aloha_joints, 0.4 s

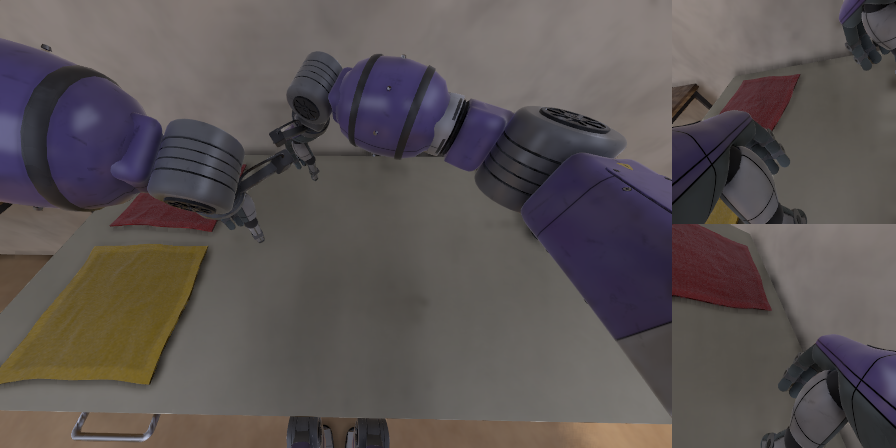R joints 111 11 -82 77 58 -70 29, 607 71 928, 3 -17 -99, 80 60 -8, 49, tips 15 15 124, 21 78 125, 4 79 125, -13 79 121. L joints 144 44 -122 136 64 -85 136, 434 162 928, 0 -12 -99, -76 -65 8, 48, tips 15 -15 124, 21 -78 125, 4 -78 125, -13 -79 122. Torso joints 390. Base. Head 0 52. Camera 174 1 1263, 62 0 -78, 0 -100 0
[2.511, 0.770, -2.137, 2.369, 1.113, -1.491, 2.367, 0.50, 0.015, -0.015, 0.124, 0.021, -0.078, 0.125, 0.004, -0.078, 0.125, -0.013, -0.079, 0.122, 1.943, 0.186, -1.433, 1.350, 1.010, -1.216, 0.504, 0.51, 0.015, 0.015, 0.124, 0.021, 0.078, 0.125, 0.004, 0.079, 0.125, -0.013, 0.079, 0.121, 0.390, 0.000, 0.000, 0.000, 0.001, 0.901]

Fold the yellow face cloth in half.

[2.510, 0.769, -2.137, 2.368, 1.114, -1.491, 2.366, 0.50, 0.015, -0.015, 0.124, 0.021, -0.078, 0.125, 0.004, -0.078, 0.125, -0.013, -0.078, 0.122, 1.942, 0.186, -1.433, 1.349, 1.010, -1.215, 0.503, 0.51, 0.015, 0.014, 0.124, 0.021, 0.078, 0.125, 0.004, 0.079, 0.125, -0.013, 0.079, 0.121, 0.390, -0.006, 0.071, -0.004, 0.001, 0.901]
